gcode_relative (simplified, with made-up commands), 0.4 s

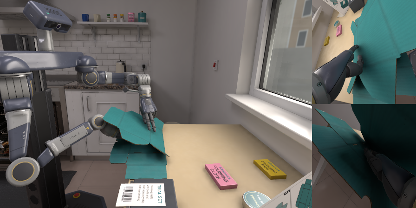R 438 72 777, 25 20 -95, 73 60 32, 30, tips 56 104 74, 27 144 97, 4 154 102, -18 144 98, -40 123 85. L 451 176 868, -10 11 -99, -65 74 15, 51, tips 28 -83 89, 29 -144 96, 5 -154 102, -10 -37 58, -21 -38 55. Base. Camera 797 -693 1231, -30 92 -26, 95 32 1

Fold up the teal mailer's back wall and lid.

T1 G91 G1 X0.0 Y0.0 Z0.0 A0.0 B0.0 C0.0 S15.5
T1 M100 (index) 0.2 0.2 -1.2
T1 M100 (ring) -0.8 1.8 -1.3
T2 G91 G1 X0.0 Y0.0 Z0.0 A0.0 B0.0 C0.0 S47.2
T2 M100 (thumb) 0.0 -4.6 -9.0
T2 M100 (index) -11.3 -4.8 -4.0
